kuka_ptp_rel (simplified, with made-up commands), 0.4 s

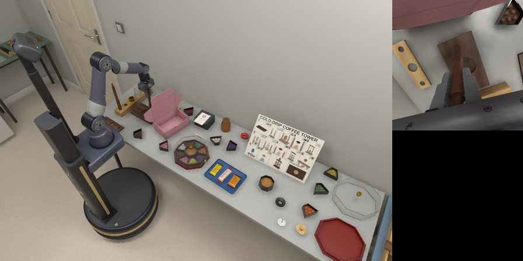R joints 2 34 87 0 60 96, 512 -14 246, 0 0 -100, -99 13 0, 19. Torso joints 513. Base. Camera -489 -1210 1476, 54 42 -73, 58 -81 -4

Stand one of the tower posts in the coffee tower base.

PTP_REL {A1 -0.06, A2 -0.20, A3 0.15, A4 -0.15, A5 -0.03, A6 48.56}
GRIP(1.2)
